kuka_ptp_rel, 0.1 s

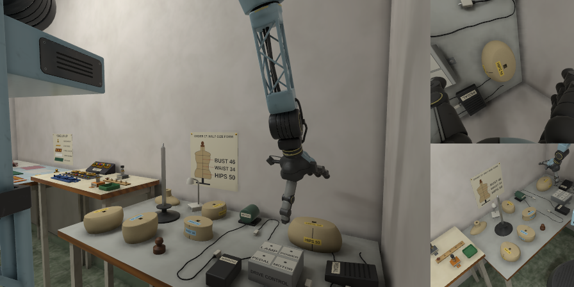R joints 59 64 4 100 -42 -14 21, 532 -595 186, 41 -25 -88, 71 -52 48, 152, tips 0 -119 156, 30 119 160, 0 119 160, -30 119 160. Torso joints 760. Camera -273 -475 415, 97 23 -6, 23 -97 0

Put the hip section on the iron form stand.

PTP_REL {A1 0.21, A2 0.64, A3 -0.06, A4 -0.65, A5 -0.90, A6 -0.96, A7 4.44}
